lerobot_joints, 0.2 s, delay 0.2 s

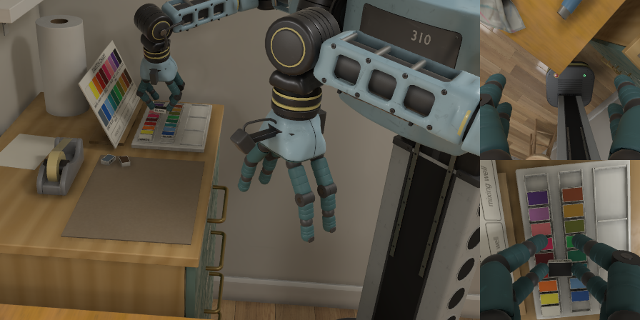R joints 103 115 -115 111 -113 92 42, 237 -580 870, -21 -21 -96, -73 69 1, 25, tips 19 -21 131, 19 21 131, -19 21 131, -19 -21 131. L joints 96 35 -84 106 -82 98 -18, 431 92 1027, 0 0 -100, 0 -100 0, 112, tips 19 66 131, 19 -66 131, -19 -66 131, -19 66 131. Torso joints 684. Base. Camera 872 551 1446, -54 -68 -49, -80 59 6
{"right_j1.pos": 103.4, "right_j2.pos": 114.9, "right_j3.pos": -115.3, "right_j4.pos": 110.9, "right_j5.pos": -112.5, "right_j6.pos": 91.5, "right_j7.pos": 42.5, "right_grip.pos": 22, "right_thumb_x.pos": 18.6, "right_thumb_y.pos": -20.6, "right_thumb_z.pos": 131.2, "right_index_x.pos": 18.6, "right_index_y.pos": 20.5, "right_index_z.pos": 131.2, "right_middle_x.pos": -18.6, "right_middle_y.pos": 21.2, "right_middle_z.pos": 130.9, "right_ring_x.pos": -18.6, "right_ring_y.pos": -21.3, "right_ring_z.pos": 130.8, "left_j1.pos": 96.4, "left_j2.pos": 35.0, "left_j3.pos": -83.9, "left_j4.pos": 106.0, "left_j5.pos": -82.2, "left_j6.pos": 97.9, "left_j7.pos": -18.3, "left_grip.pos": 100, "left_thumb_x.pos": 18.6, "left_thumb_y.pos": 66.1, "left_thumb_z.pos": 131.0, "left_index_x.pos": 18.6, "left_index_y.pos": -66.1, "left_index_z.pos": 131.1, "left_middle_x.pos": -18.6, "left_middle_y.pos": -66.1, "left_middle_z.pos": 131.1, "left_ring_x.pos": -18.6, "left_ring_y.pos": 66.1, "left_ring_z.pos": 131.0, "t1.pos": 684.5, "forward.pos": 0.0, "left.pos": 0.0, "turn_left.pos": 0.0}

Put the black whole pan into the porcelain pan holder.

{"right_j1.pos": 101.6, "right_j2.pos": 119.0, "right_j3.pos": -113.7, "right_j4.pos": 95.7, "right_j5.pos": -113.8, "right_j6.pos": 83.2, "right_j7.pos": 20.6, "right_grip.pos": 23, "right_thumb_x.pos": 18.6, "right_thumb_y.pos": -20.3, "right_thumb_z.pos": 130.7, "right_index_x.pos": 18.6, "right_index_y.pos": 20.3, "right_index_z.pos": 131.4, "right_middle_x.pos": -18.6, "right_middle_y.pos": 15.3, "right_middle_z.pos": 129.9, "right_ring_x.pos": -18.6, "right_ring_y.pos": -15.3, "right_ring_z.pos": 129.8, "left_j1.pos": 96.4, "left_j2.pos": 35.0, "left_j3.pos": -83.9, "left_j4.pos": 105.9, "left_j5.pos": -82.2, "left_j6.pos": 97.9, "left_j7.pos": -18.3, "left_grip.pos": 100, "left_thumb_x.pos": 18.6, "left_thumb_y.pos": 66.1, "left_thumb_z.pos": 131.0, "left_index_x.pos": 18.6, "left_index_y.pos": -66.1, "left_index_z.pos": 131.1, "left_middle_x.pos": -18.6, "left_middle_y.pos": -66.1, "left_middle_z.pos": 131.1, "left_ring_x.pos": -18.6, "left_ring_y.pos": 66.1, "left_ring_z.pos": 131.0, "t1.pos": 684.2, "forward.pos": 0.0, "left.pos": 0.0, "turn_left.pos": 0.0}
